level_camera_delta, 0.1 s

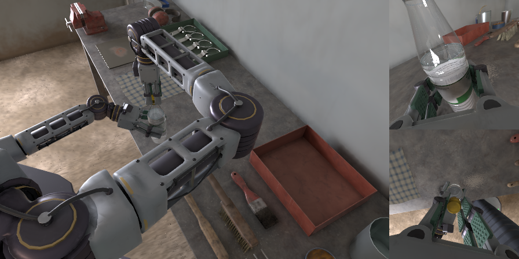R -135 654 717, 0 100 0, 3 0 -100, 28. L -128 802 717, 94 32 -8, -9 0 -100, 59. Camera 879, 0 75 66, 100 0 0

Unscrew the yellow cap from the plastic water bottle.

R499501500500457501492 L500500500501500500495
